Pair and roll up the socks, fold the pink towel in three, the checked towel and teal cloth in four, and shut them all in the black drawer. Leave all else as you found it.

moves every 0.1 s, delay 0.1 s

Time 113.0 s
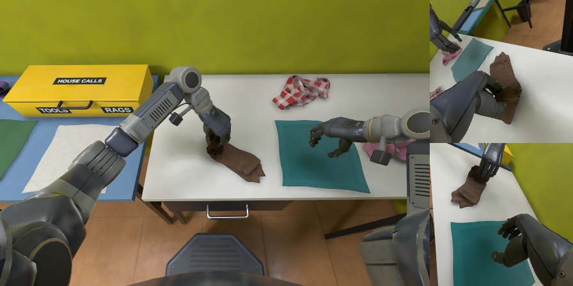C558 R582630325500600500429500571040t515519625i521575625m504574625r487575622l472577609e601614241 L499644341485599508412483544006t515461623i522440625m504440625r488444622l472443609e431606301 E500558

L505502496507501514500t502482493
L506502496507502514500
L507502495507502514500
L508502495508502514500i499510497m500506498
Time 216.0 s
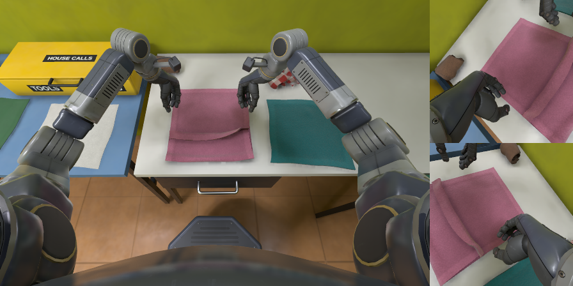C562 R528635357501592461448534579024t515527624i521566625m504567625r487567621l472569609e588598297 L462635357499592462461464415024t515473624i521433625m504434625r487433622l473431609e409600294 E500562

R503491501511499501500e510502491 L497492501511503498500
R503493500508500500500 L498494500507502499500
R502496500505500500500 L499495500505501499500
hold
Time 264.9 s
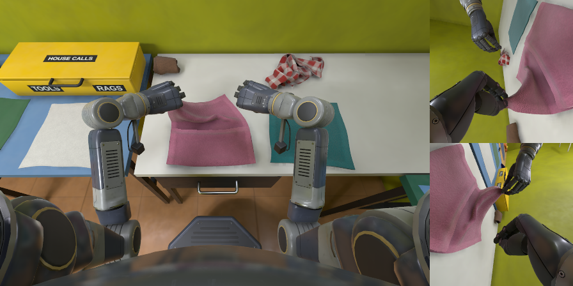C562 R523623349496570572403480515000t515554620i523548625m504550625r488551622l472553609e551632247 L468623350503570572403520485000t515461625i522447626m504449626r487453622l472451609e444632247 E500562

R500503477505500500500t499492502 L500503477505500500500
R500505476505500500500i500501501 L501504477505500500500
R500506476505500500500t499493502i501502501 L500506477505500500500
R500507477505500500500t498493502 L500508476505500500500
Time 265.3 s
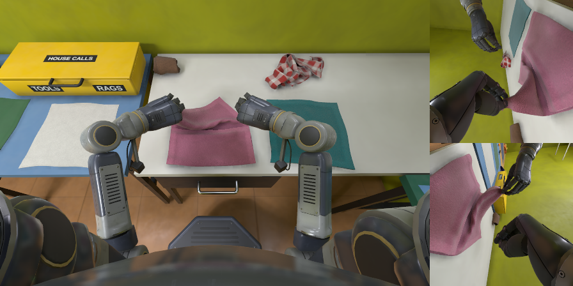C562 R523624341497565576403479513000t514551619i523548625m503549625r488551622l472553609e552632235 L468624341503564576403521486000t515461624i522447626m504449626r487453622l472451609e450632236 E500562

R500509478505500500500t498493501i501502501 L500509477505501500500
R500510478505500500500m500501501 L500509478505500500500
R500510479505500500500t497493501i501503501 L500510480504500500500
R500510480505500500500t497493501i502503501 L501511481504500500500
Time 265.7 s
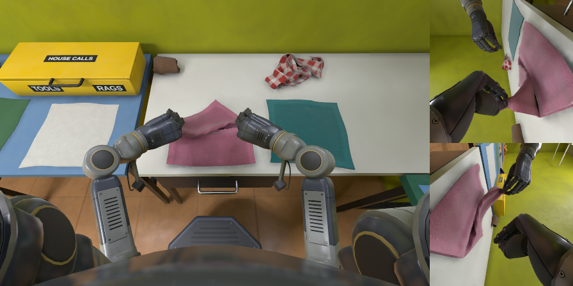C562 R523628331497558582403478512000t514550619i524548625m503548624r488551622l472553609e554625214 L468628331503558582403522488000t515461624i522447626m504449626r487453622l472451609e461625218 E500562

R500512482504500500500i502504501 L500512482504500500500e507486473
R499513483503500500500t496493501 L500513482503500500500e500486473
R499515484503500500500 L500515484503500500500e497487476
R500517485503500500500i502505502 L500517485503500500500e499487479
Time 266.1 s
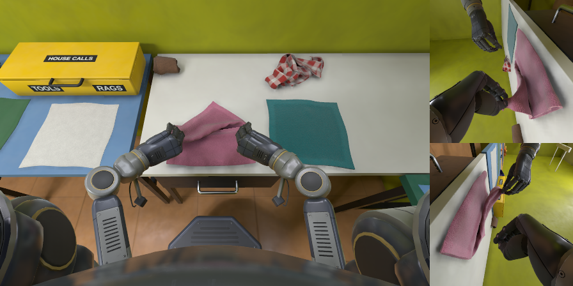C562 R523633323497553585403477510000t514549617i525549625m503548624r488551622l472553609e555618203 L468633323503553585403523490000t515461624i522447626m504449626r487453622l472451609e463619207 E500562

R500518487502500500500i501502501 L500518487502500500500e498488483
R500517489502500500500 L500516489502500500500e494490485
R500513492i499498499 L500513492e494494489
R500509494501500500500 L500509494501500500500
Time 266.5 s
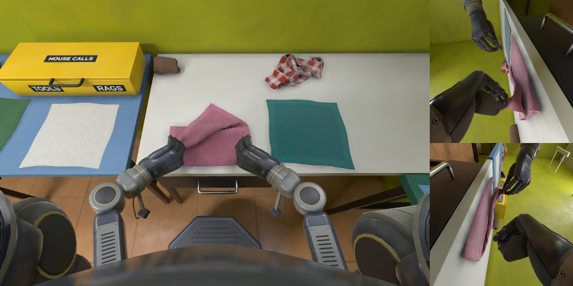C562 R523641318497550587403477510000t514547618i526552626m503547624r488551622l472553609e557614197 L468640318503550587403523490000t515461624i522447626m504449626r487453622l472451609e461615201 E500562

R500505497 L500505497
Rm500502501
Rt495490503i499502501m500503501 L500500500
Rt495487503
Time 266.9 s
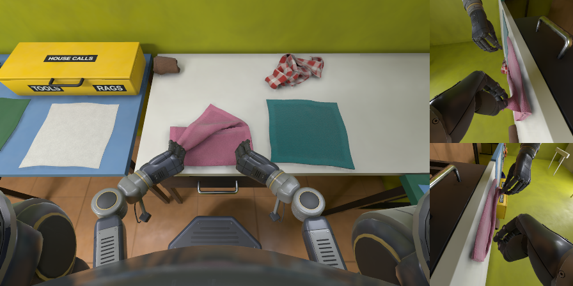C562 R523642317497549587403477510000t514547618i525551626m504547624r488551622l472553609e557613196 L468642317503549587403523491000t515461624i522447626m504449626r487453622l472451609e461614200 E500562

Ri499500500
Rt497492501
Rt500496501i499499500
R499499501t501498501i499499500 L500499501
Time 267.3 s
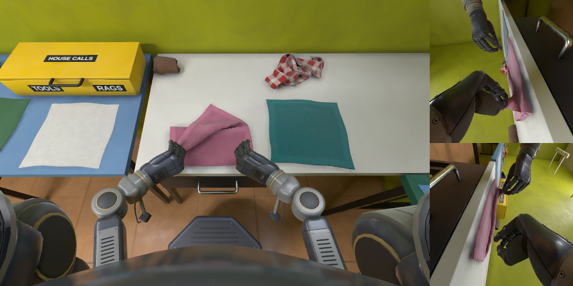C562 R523642317497549587403477510002t510534621i524552626m503550625r488551622l472553609e557613196 L468642317503549587403523491000t515461624i522447626m504449626r487453622l472451609e461614200 E500562

Rt502497501i498498499
Rt503509498i498492497m501497498 L500500500
Rt504519494i498488495m501494497
Rt504523491i498488494m501493496
